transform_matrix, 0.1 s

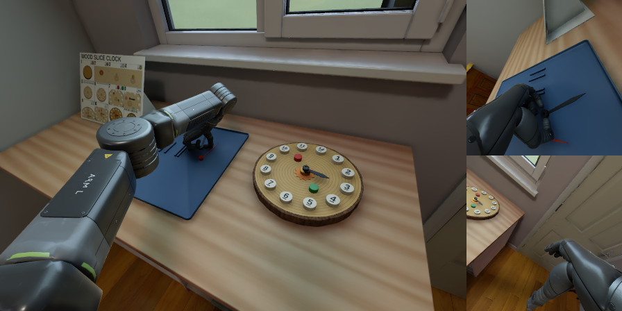R 300 -379 362, 1 0 -100, 100 0 1, 96, tips 15 -12 123, 21 106 124, 4 106 125, -13 107 122, -28 104 102. L 618 467 1, 0 0 -100, 43 -90 0, 13, tips 17 -27 107, 17 -67 108, 6 -43 74, -10 -40 66, -21 -39 60. Base. Head 29 30. Camera 173 43 467, 64 41 -65, 47 -88 -10
right matrix: 0.001 1.000 0.005 0.300 1.000 -0.001 0.002 -0.379 0.002 0.005 -1.000 0.362; gripper: 0.096; thumb: 0.015 -0.012 0.123; index: 0.021 0.106 0.124; middle: 0.004 0.106 0.125; ring: -0.013 0.107 0.122; little: -0.028 0.104 0.102
left matrix: 0.902 0.431 -0.004 0.618 0.431 -0.902 -0.005 0.467 -0.006 0.003 -1.000 0.001; gripper: 0.013; thumb: 0.017 -0.027 0.107; index: 0.017 -0.067 0.108; middle: 0.006 -0.043 0.074; ring: -0.010 -0.040 0.066; little: -0.021 -0.039 0.060
base: 0.000 0.000 0.000
head: 0.501 0.531

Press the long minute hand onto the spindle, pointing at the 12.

right matrix: 0.001 1.000 0.005 0.300 1.000 -0.001 0.003 -0.379 0.003 0.005 -1.000 0.362
left matrix: 0.902 0.431 -0.004 0.618 0.431 -0.902 -0.005 0.467 -0.006 0.003 -1.000 0.000; gripper: 0.005; thumb: 0.017 -0.032 0.107; index: 0.018 -0.062 0.108; ring: -0.010 -0.040 0.065
head: 0.499 0.531
